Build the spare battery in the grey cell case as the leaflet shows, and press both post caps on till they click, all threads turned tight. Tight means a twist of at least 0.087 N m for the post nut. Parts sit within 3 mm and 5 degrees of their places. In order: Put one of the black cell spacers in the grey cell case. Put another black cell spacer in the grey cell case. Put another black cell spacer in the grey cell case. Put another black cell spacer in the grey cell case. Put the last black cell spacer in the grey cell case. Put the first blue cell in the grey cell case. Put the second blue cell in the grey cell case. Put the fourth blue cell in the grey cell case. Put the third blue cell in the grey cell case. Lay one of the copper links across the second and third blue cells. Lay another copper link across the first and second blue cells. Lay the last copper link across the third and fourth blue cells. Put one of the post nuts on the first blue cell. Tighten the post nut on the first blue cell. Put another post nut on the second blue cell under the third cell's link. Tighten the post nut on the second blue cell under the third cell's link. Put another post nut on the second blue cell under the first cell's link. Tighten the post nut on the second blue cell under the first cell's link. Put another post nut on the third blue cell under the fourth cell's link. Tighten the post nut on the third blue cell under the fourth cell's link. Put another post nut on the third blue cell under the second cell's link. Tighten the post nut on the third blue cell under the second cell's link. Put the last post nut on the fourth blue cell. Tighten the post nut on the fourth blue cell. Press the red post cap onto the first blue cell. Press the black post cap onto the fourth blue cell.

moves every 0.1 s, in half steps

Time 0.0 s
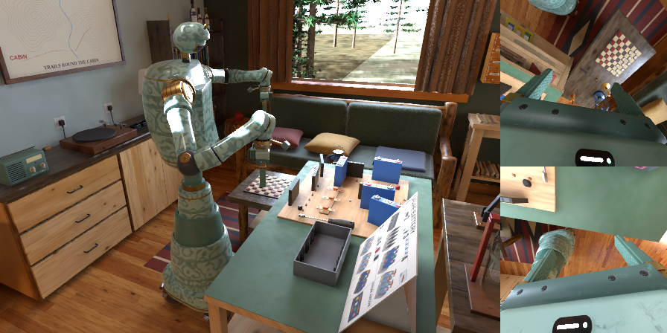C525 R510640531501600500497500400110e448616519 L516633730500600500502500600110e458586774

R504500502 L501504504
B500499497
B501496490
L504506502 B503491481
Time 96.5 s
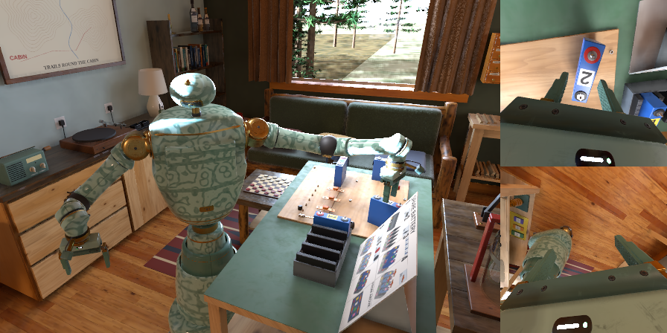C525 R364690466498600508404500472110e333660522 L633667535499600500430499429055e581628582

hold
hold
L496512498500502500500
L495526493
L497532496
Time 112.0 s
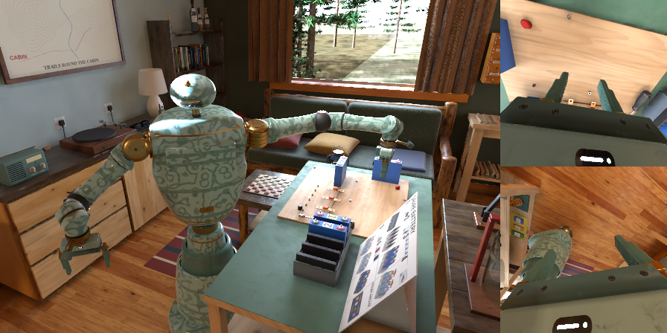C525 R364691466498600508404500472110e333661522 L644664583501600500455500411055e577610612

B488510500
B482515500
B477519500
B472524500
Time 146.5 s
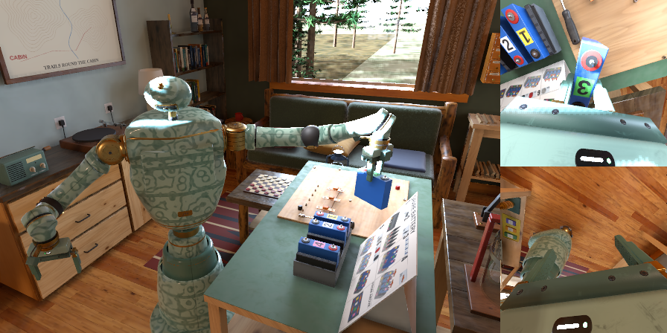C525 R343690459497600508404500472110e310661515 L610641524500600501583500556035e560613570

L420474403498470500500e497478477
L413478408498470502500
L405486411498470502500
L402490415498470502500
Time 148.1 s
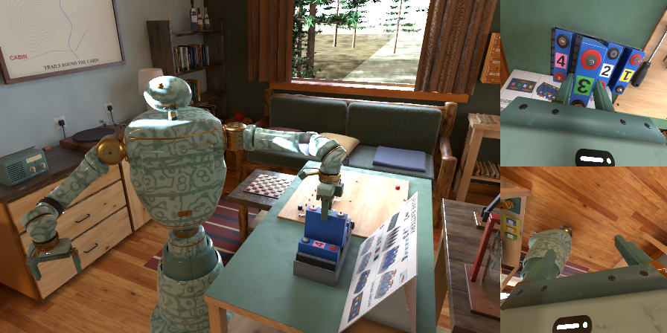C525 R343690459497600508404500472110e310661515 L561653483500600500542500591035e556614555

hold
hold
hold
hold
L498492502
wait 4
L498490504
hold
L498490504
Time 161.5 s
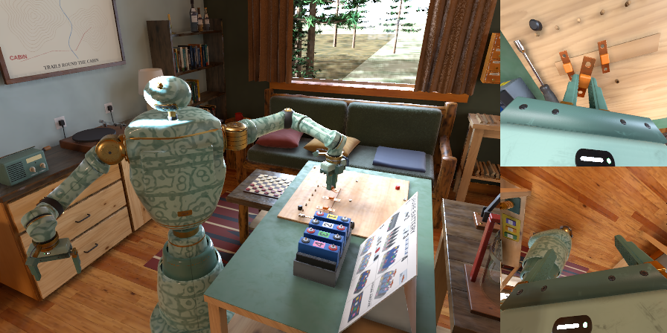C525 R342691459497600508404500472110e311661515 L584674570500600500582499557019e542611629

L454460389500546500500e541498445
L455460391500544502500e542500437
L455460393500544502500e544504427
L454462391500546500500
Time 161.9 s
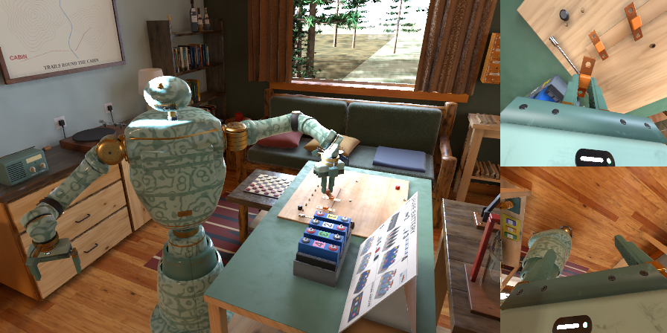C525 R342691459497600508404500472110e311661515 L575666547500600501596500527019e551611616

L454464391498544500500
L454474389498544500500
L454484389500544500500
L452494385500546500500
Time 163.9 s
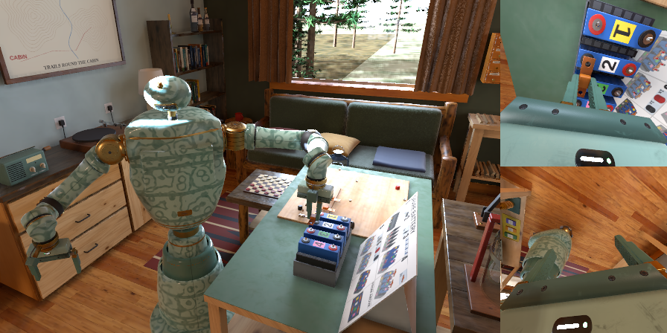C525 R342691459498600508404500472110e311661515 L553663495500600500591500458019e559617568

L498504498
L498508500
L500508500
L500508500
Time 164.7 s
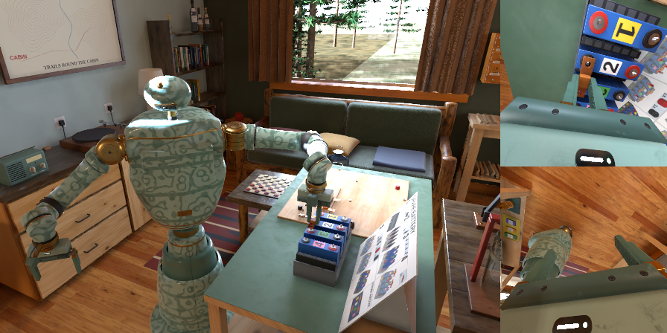C525 R342691459498600508404500472110e311661515 L553667495500600501591500459019e559618567

L500508500
L500508500
L500508500
L500506502
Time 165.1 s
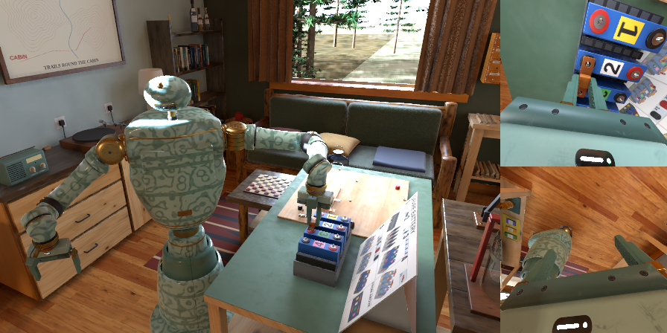C525 R342691459498600508404500472110e311661515 L553669495500600501591500459019e559619567

L498504502
L498504500
L500502500
hold
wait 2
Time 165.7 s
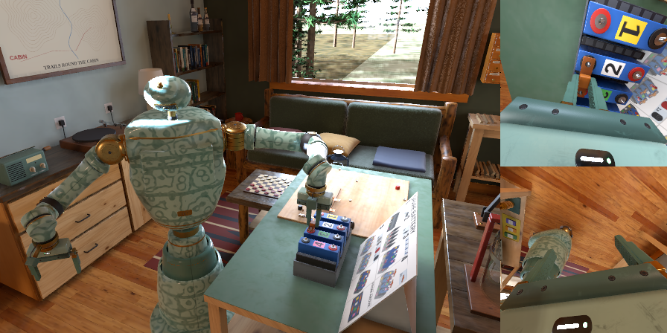C525 R342691459498600508404500472110e311661515 L553669495500600500591500459019e559619567

L502500500
hold
L502500500500500498511
hold
L500500500500500500500
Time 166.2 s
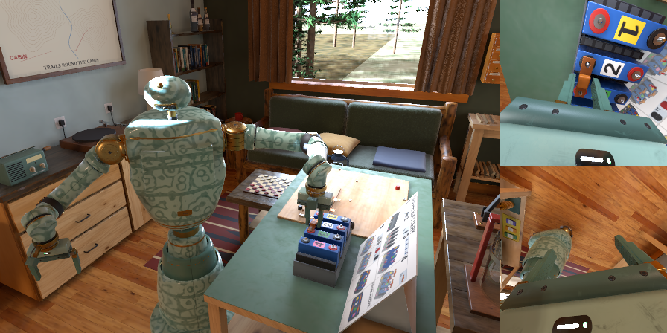C525 R342691459498600508404500472110e311661515 L553669495500600501591500459030e559619567

hold
L500494500
L500474502
L501456506500504500510
L506454517500510500500
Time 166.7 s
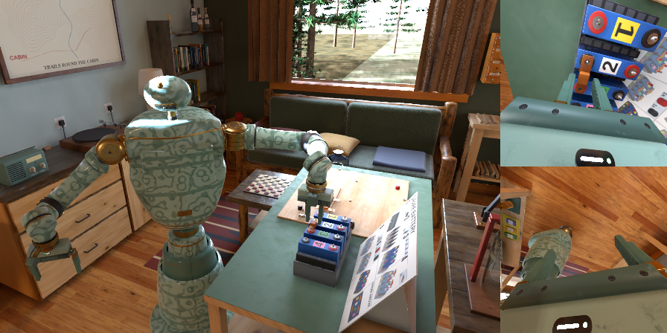C525 R342691459498600508404500472110e311661515 L553665495500600501591500458040e559618567

L512464532500518500500
L523480557500532500500
L532492583500548500500
L539502604500560500500
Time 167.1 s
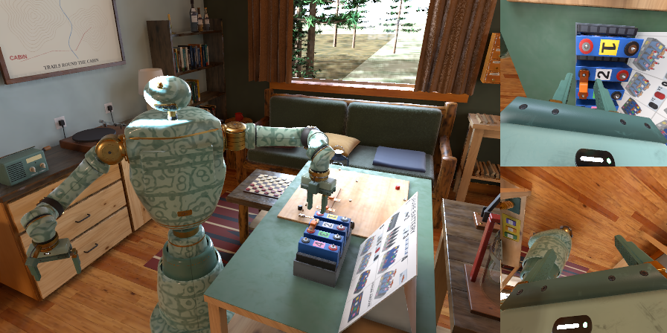C525 R342691459498600508404500472110e311661515 L558660506500600500579500438040e560616579

L542506612500566500500
L542514612502568500500
L539524604502564500500e479486598
L538542598500564500500e472492589
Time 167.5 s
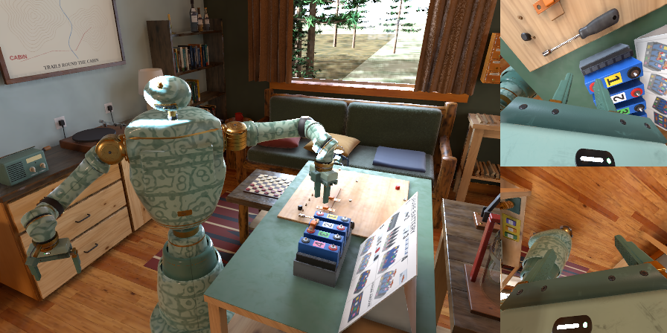C525 R342691460498600508404500472110e311661515 L567663529501600500542500409040e557612602

L536558595500568500500e467490586
L538566600500570500500e463490580
L537568602500570500500e463500572
L536564593500566500500e466508560
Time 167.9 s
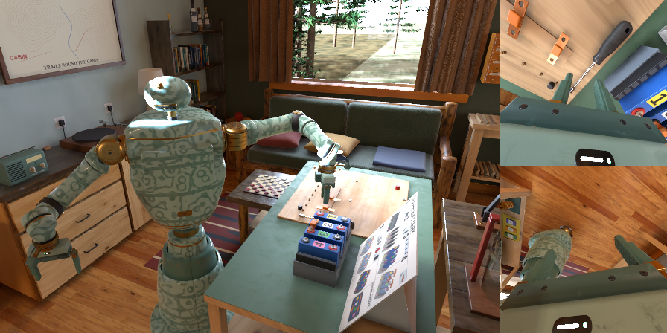C525 R342691459498600508404500472110e311661515 L574676550500600500494500400040e550611618

L533562587500562500500e470512549
L524552564500546498500
L515540540500530498500
L508520519500516500500
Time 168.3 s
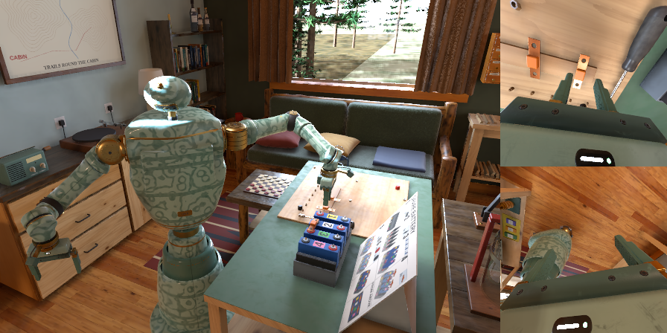C525 R342691460498600508404500472110e311661515 L580688564500600500460500408040e545613625

L503506506
hold
hold
hold
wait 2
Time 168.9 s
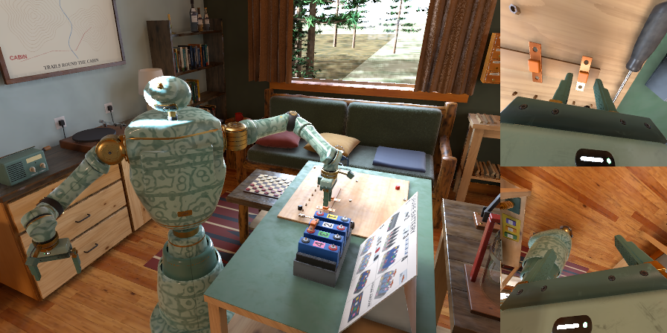C525 R342691459498600508404500472110e311661515 L580688565500600500458500409040e545613625

L496518501500498500500
L494534503
L496534503500498500500
L498524502
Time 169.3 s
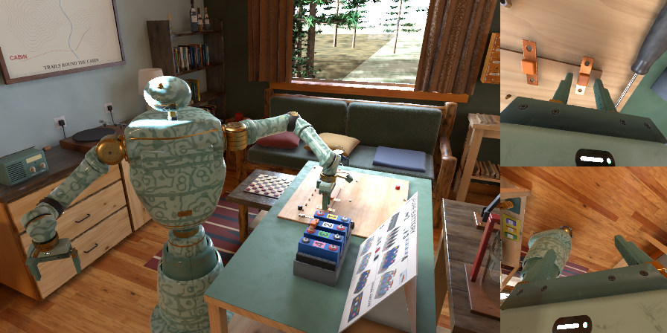C525 R342691459498600508404500472110e311661515 L579694565500600500459500409040e545614625

L498512502
hold
L500500500
hold
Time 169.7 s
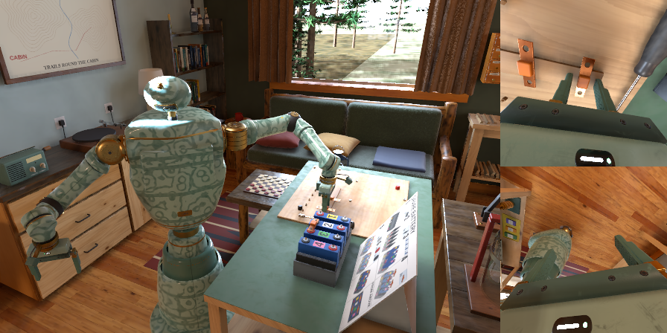C525 R342691459498600508404500472110e311661515 L579696565500600500459500409040e546614624

L500500500500500500460
hold
hold
hold
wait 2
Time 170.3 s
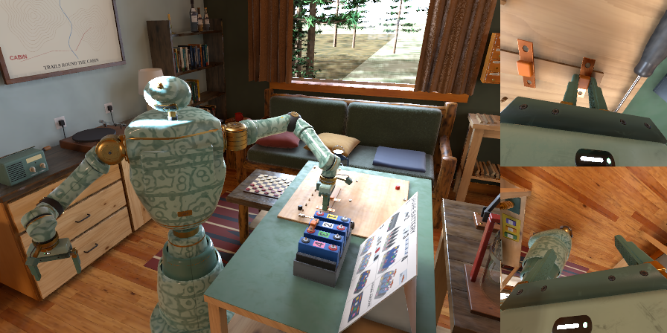C525 R342691459498600508404500472110e311661515 L579696565500600500459500409019e546614624

L500476498500498500500
L499452492500494500500e495496507
L499442478500482500500e502496496
L501444458500468500500
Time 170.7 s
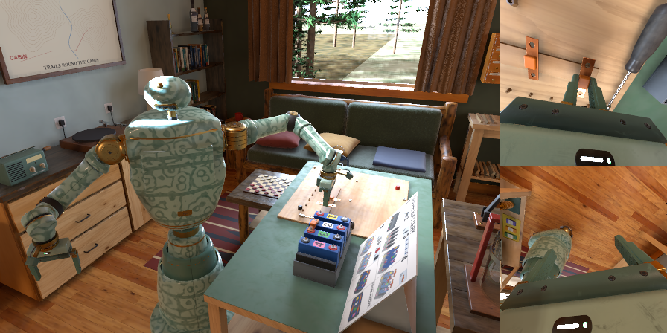C525 R342691460498600508404500472110e311661515 L579688563500600499465500406019e545613625

L501438430500448500500
L502432409500434500500
L501428401502426500500
L501426397500424500500
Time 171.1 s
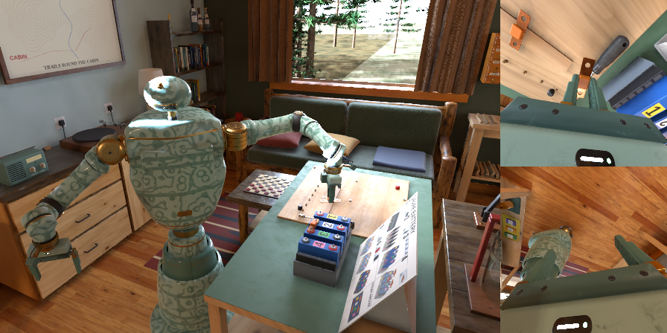C525 R342691459497600508404500472110e311661515 L580674545501600500509500400019e552611613

L501432397500424500500
L501442395500424500500
L502458387500424500500
L501474381500424500500e521516382
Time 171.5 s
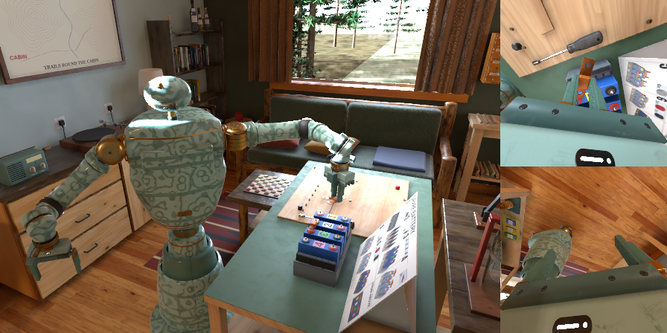C525 R342691459497600508404500472110e311661515 L580662523500600500559500420019e559614593

L501488385500428500500
L501496399498438498500
L501512430498456498500
L502518456498472498500
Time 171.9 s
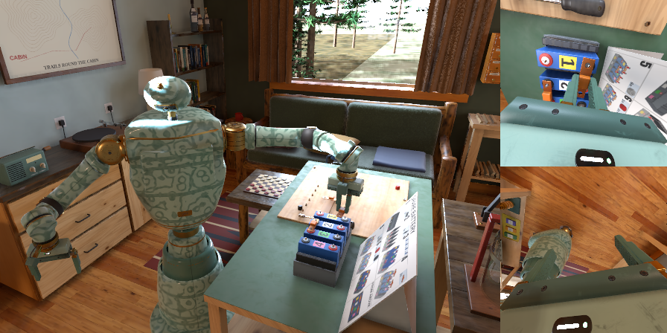C525 R342691459497600508404500472110e311661515 L580661502500600501588500453019e560615571

L502514482498486498500
L501506496
L500500500500500500500
hold
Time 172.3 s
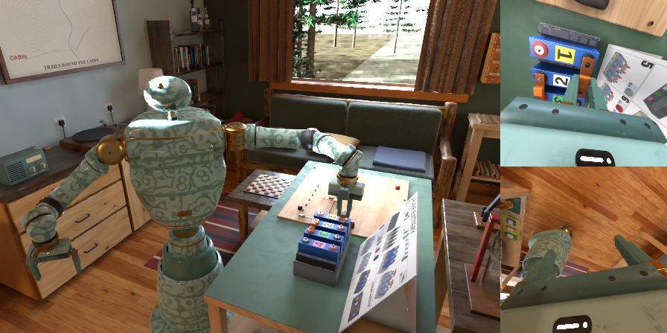C525 R342691459498600508404500472110e311661515 L580663499501600500591499458019e560616569

hold
L500500502
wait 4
L500498500
L500500500
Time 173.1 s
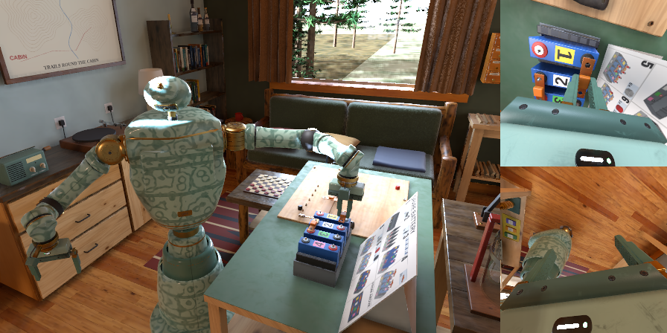C525 R342691459498600508404500472110e311661515 L580663499501600500591500458019e560616569

L500506500
L500510500
L500510500
L500508500
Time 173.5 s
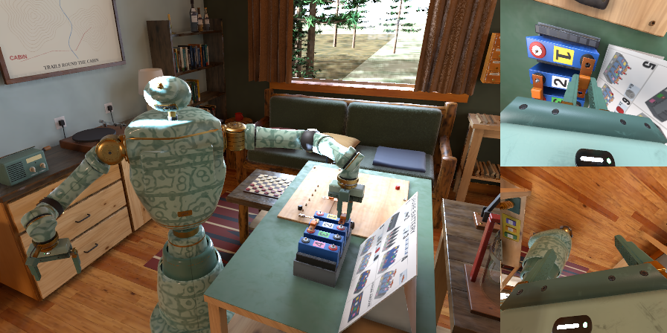C525 R342691459498600508404500472110e311661515 L580665499501600500591500458019e560617569

L500508502
L500510502
L498510502
L498508500
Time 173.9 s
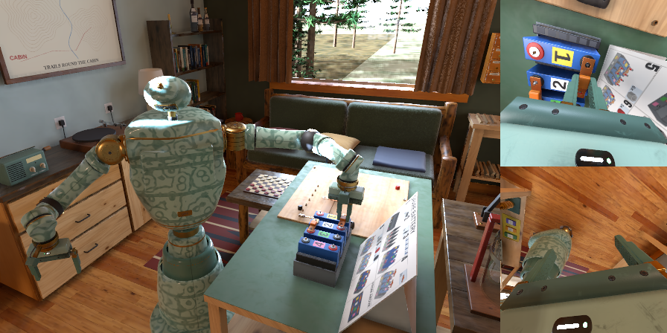C525 R342691459498600508404500472110e311661515 L580667499500600500591500458019e560617569

L500508500
L500508500
L500506500
L500506502
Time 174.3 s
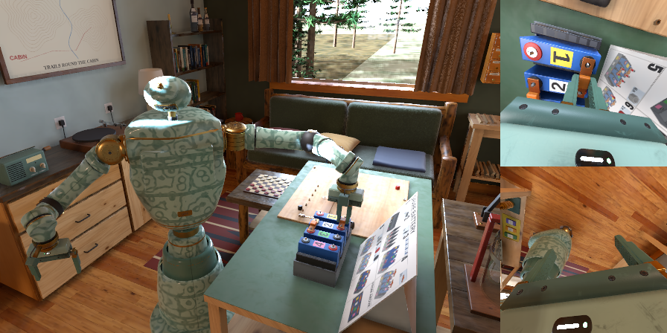C525 R342691459498600508404500472110e311661515 L580669499501600500591500458019e560618569

L500506502
hold
L500500500
hold
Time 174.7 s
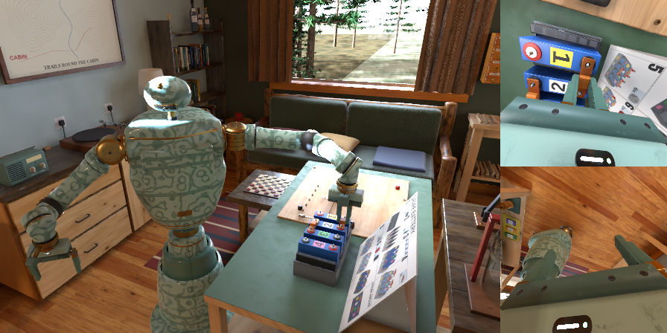C525 R342691459498600508404500472110e311661515 L580669499501600500591500458019e560618569

hold
hold
L500500502
hold
L500500502502500500511
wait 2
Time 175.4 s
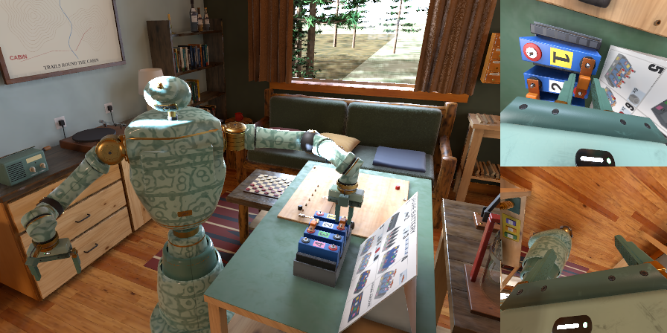C525 R342691459498600508404500472110e311661515 L580669499501600501591500458030e560618569

hold
L500492502
L500474502
L499456506500502500510
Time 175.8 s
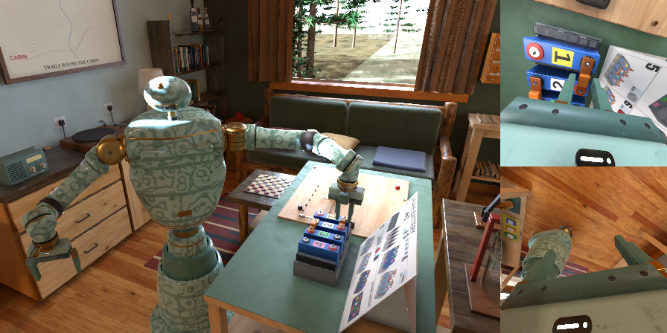C525 R342691459497600508404500472110e311661515 L580666499500600501591500458030e560617569

L502456518498508500500
L504466535500516500500
L506482561500528502500
L509494584500542502500
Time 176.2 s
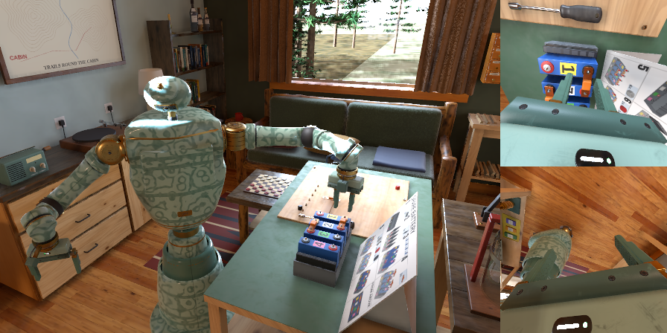C525 R342691459498600508404500472110e311661515 L581660509500600500583500444040e560615576

L513508604500550500500
L513520617500556500500
L513532619502558500500
L511538614502560500500
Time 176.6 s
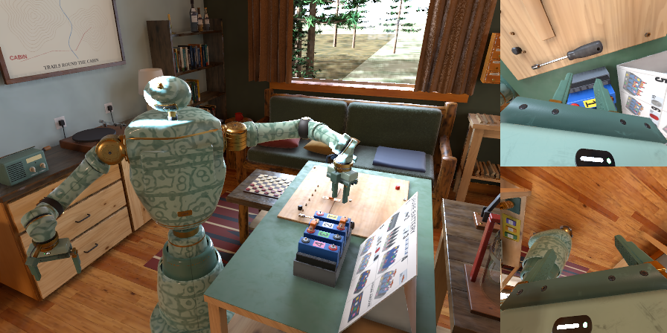C525 R342691460498600508404500472110e311661515 L584665532501600501554500416040e558613598

L512542610500558500500
L512544612500558502500e465490586
L513544615500560502500e462498580
L513544615500560500500e458504575
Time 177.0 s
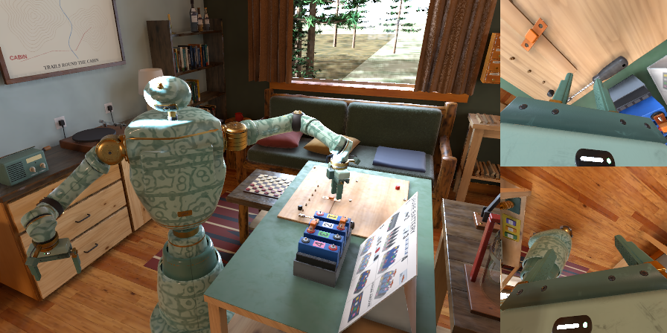C525 R342691460498600508404500472110e311661515 L587675556500600500514500401040e551610616

L513544615500560500500e457506569
L512542610500558500500e453514567
L511540604500554500500e459520553
L510540596500550500500e460522547
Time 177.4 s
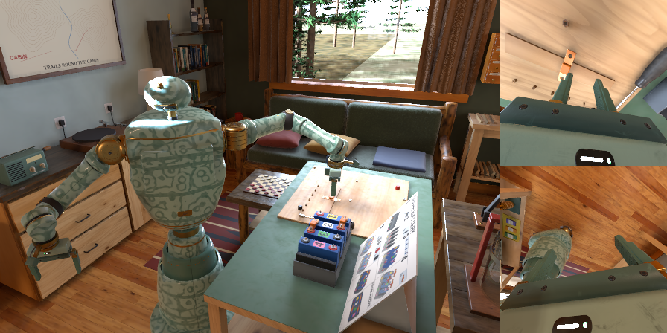C525 R342691460498600508404500472110e311661515 L589684579500600500473500404040e541613630

L507536569500538500500e472520531
L505530543500524500500
L503516521
hold
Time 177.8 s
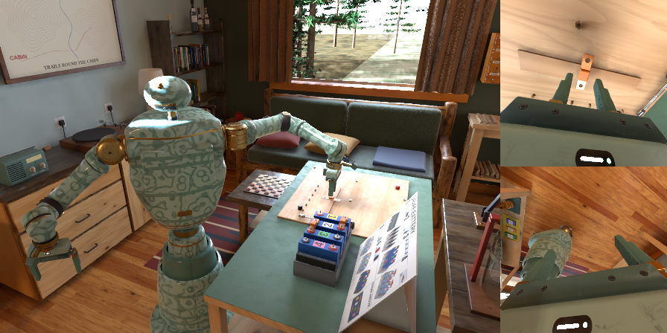C525 R342691459498600508404500472110e311661515 L590689587500600500459500409040e537616634

L500498500500500498500
hold
hold
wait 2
L500518500500502500500
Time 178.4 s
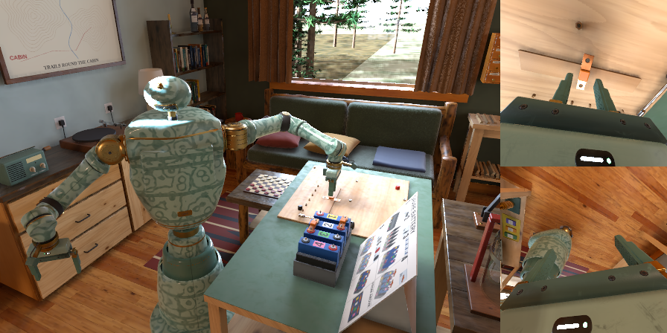C525 R342691459498600508404500472110e311661515 L590688587501600500459500409040e537616634

L500534498
L500534498
L500524500
L500512502
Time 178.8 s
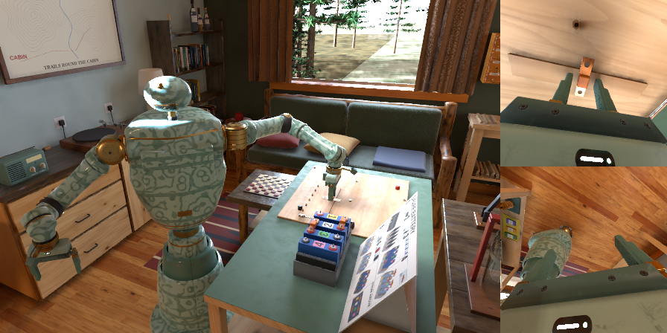C525 R342691459498600508404500472110e311661515 L590695587501600500458501409040e538618633

L500504502500500500500
hold
hold
L498498500500500500460
hold
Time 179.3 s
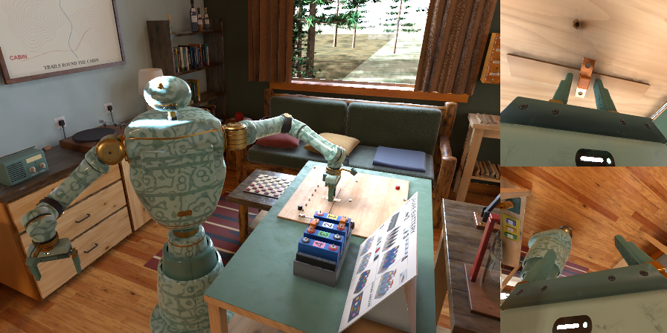C525 R342691459498600508404500472110e311661515 L590695587501600500458501409028e538618633

hold
hold
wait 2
L501476496500498500500
L498452488500494500500e498488504
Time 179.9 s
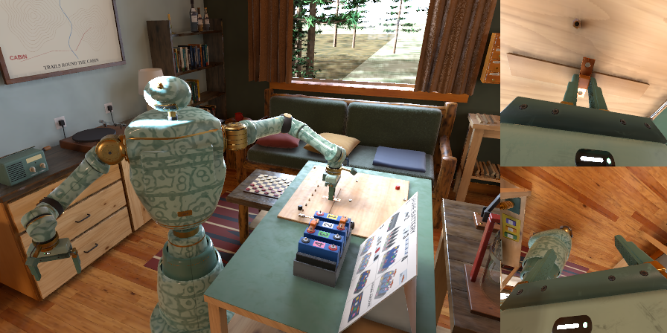C525 R342691459497600508404500472110e311661515 L590694586501600500459500409018e538617633

L492444467500486500500e509484491
L487450444500478500500e519480480
L485452413502466502500e533476462
L480448393500456502500e543478447
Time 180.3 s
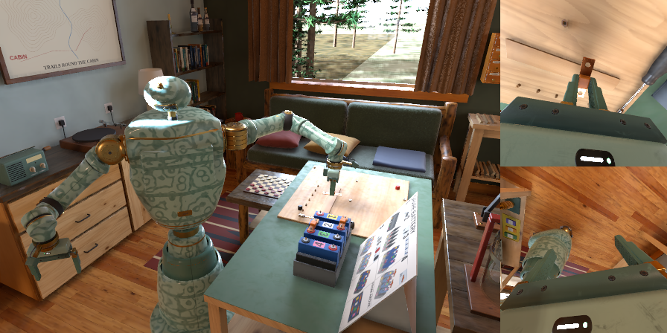C525 R342691460497600508404500472110e311661515 L588683575501600500474501403018e541613630

L477446382500452500500e546482437
L477448384500452500500e545490433
L475448380500452502500e546498421
L477448382500452500500
